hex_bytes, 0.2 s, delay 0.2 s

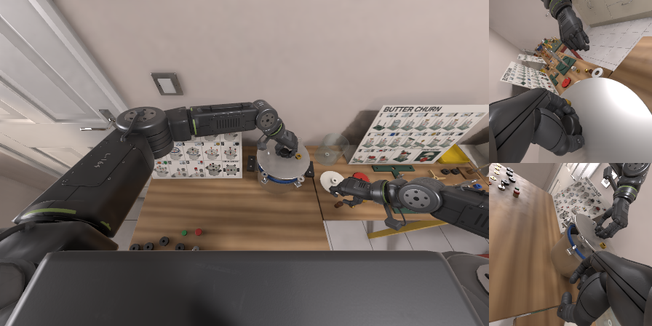R 313 523 184, 0 100 -1, -76 0 65, 8, tips 15 25 91, 14 54 92, 5 36 62, -8 33 55, -18 33 50. L 146 498 348, 0 100 7, -99 -1 12, 18, tips 12 -21 105, 20 -52 105, 5 -52 105, -9 -36 47, -18 -35 43. Base. Head 0 58. Camera 695, 0 85 53, 100 0 0

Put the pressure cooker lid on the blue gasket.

800800800800800800E678008008008008008008008008008008008008008008008018057FF800800800F5E800800800800800800800800800800800800800800800800800800800800
